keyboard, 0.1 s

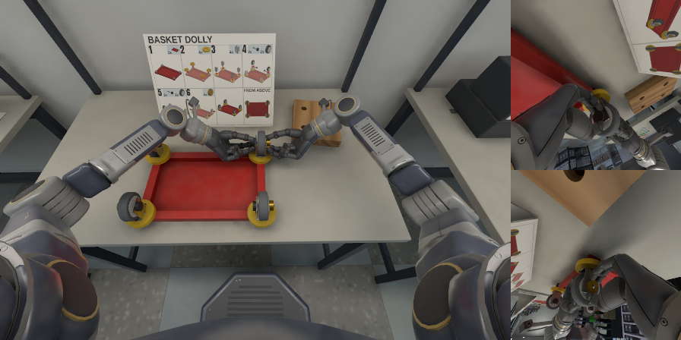R 47 513 429, -100 1 -1, 1 97 -24, 24, tips 16 27 124, 23 65 124, 7 66 124, -10 40 59, -22 40 53. L -13 512 430, 100 0 2, 0 -100 -5, 18, tips 13 -30 124, 25 -63 125, 6 -64 125, -10 -43 56, -22 -41 51. Base. Head 0 57. Camera 598, 0 84 54, 100 0 0

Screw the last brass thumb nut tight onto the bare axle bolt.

R> i11 L> k9 x15 middle -1 1 0
